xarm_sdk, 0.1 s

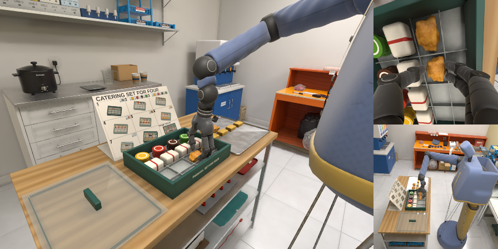R 608 -157 54, 14 -2 -99, -97 17 -14, 46, tips 0 -36 176, 15 30 178, -15 35 178. Base. Camera 132 407 471, 65 -66 -37, -71 -71 3
arm.set_servo_cartesian([607.8, -156.8, 53.7, -171.7, 0.3, -99.9])
arm.set_gripper_position(256)
arm.move_thumb(0.0, -35.5, 176.3)
arm.move_index(15.2, 30.4, 177.8)
arm.move_middle(-15.2, 35.3, 177.7)
base.move(0.0, 0.0, 0.0)

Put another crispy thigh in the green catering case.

arm.set_servo_cartesian([607.0, -150.4, 58.7, -165.5, 0.0, -92.4])
arm.set_gripper_position(262)
arm.move_thumb(0.0, -34.8, 176.0)
arm.move_index(15.2, 33.5, 177.8)
arm.move_middle(-15.2, 34.7, 177.7)
